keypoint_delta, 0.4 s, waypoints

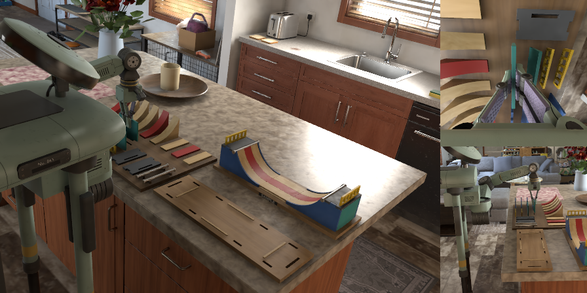R -273 731 1552, 0 100 0, -68 0 -73, 5. Base. Camera 837, 5 46 89, 99 -10 0

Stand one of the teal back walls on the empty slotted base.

R610485381492500499509500499 B500500500
